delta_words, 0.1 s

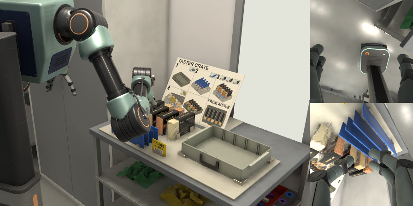R -48 666 1441, -1 86 51, -99 6 -13, 26, tips 0 -22 145, 12 21 146, -12 21 146. L -461 682 1720, -1 100 -1, 93 0 -36, 126, tips 0 75 145, 12 -74 147, -12 -74 147. Base. Camera 843, 0 40 92, 100 -1 0

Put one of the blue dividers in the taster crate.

R left 20 down 7 near 4 tipnear 2 ccw 8 tipleft 1 open 1t500500500i500500500m500500500 L right 0 tipaway 0 B500500500
